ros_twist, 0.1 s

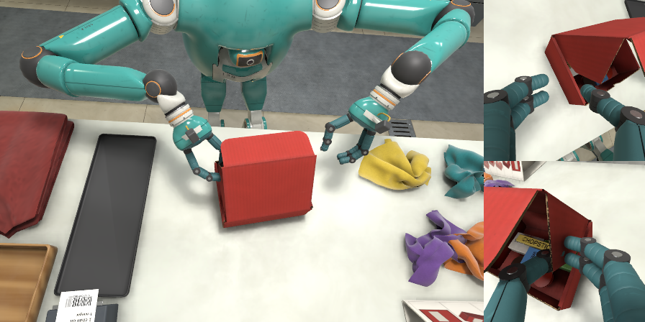R 545 -108 141, 66 49 -57, 47 -86 -19, 0, tips 0 -9 146, 12 8 146, -12 7 146. L 518 184 164, 40 -51 -76, -42 -84 35, 38, tips 0 28 146, 12 -27 147, -12 -27 147. Base. Camera 801 -123 742, -42 11 -90, 11 99 7

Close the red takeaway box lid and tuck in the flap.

right_twist: {linear: {x: 0.000, y: 0.000, z: 0.000}, angular: {x: 0.00, y: 0.00, z: 0.00}}
right_gripper: {position: 0.000}
right_thumb: {thumb_x: 0.000, thumb_y: 0.000, thumb_z: 0.000}
right_index: {index_x: 0.000, index_y: 0.000, index_z: 0.000}
right_middle: {middle_x: 0.000, middle_y: 0.000, middle_z: 0.000}
left_twist: {linear: {x: 0.057, y: -0.037, z: 0.047}, angular: {x: -0.31, y: 0.14, z: -1.35}}
left_gripper: {position: 0.086}
left_thumb: {thumb_x: 0.000, thumb_y: 0.081, thumb_z: 0.001}
left_index: {index_x: 0.000, index_y: -0.089, index_z: 0.001}
left_middle: {middle_x: 0.000, middle_y: -0.086, middle_z: 0.002}
cmd_vel: {linear: {x: 0.000, y: 0.000}, angular: {z: 0.00}}
